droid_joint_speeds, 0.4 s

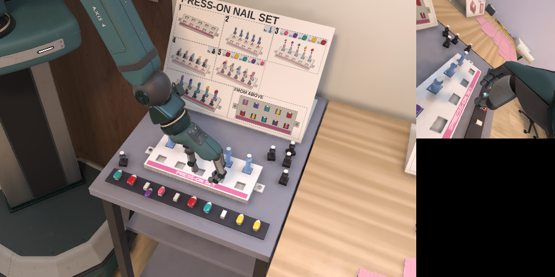R joints -31 47 106 -10 0, 552 310 57, 0 0 -100, 86 51 0, 31, tips 15 24 125, 24 69 125, 6 70 125. Torso joints 650. Base. Camera 1100 -26 828, -59 37 -72, 51 86 2

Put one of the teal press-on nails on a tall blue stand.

[0.15, 0.29, -0.37, 0.08, 0.00, 0.68, 0.000, 0.000, 0.000, 0.000, 0.000, 0.000, 0.000, 0.000, 0.000, 0.000, 0.000, 0.000, 0.000]
